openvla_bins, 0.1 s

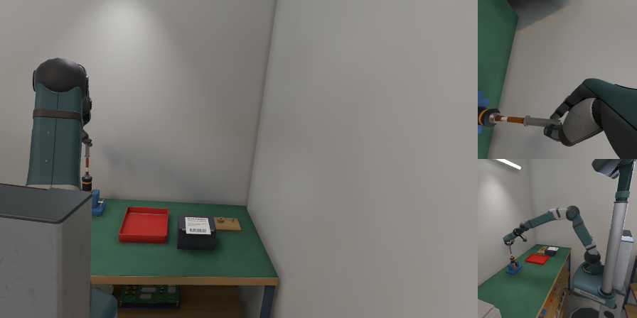R -530 -59 1248, 20 63 75, -81 -33 49, 1, tips 15 35 124, 16 58 126, 7 44 63. Base. Camera 594, 13 -96 -26

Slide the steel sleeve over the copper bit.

127 133 129 128 128 128 1 128 128 128 128 128 128 128 128 128 128 128 128
